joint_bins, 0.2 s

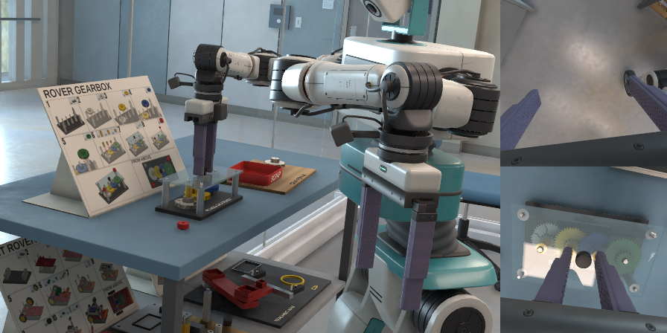R joints 76 63 -71 118 -93 98 -87, 397 -279 942, 0 0 -100, -64 -77 0, 34. L joints 94 -7 82 109 83 97 77, 314 517 994, 0 0 -100, 0 -100 0, 128. Torso joints 366. Base. Camera 756 1340 1351, -27 -93 -23, -96 26 8

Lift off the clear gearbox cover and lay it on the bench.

128 128 128 128 128 128 128 0 128 128 128 128 128 128 128 255 128 128 128 128
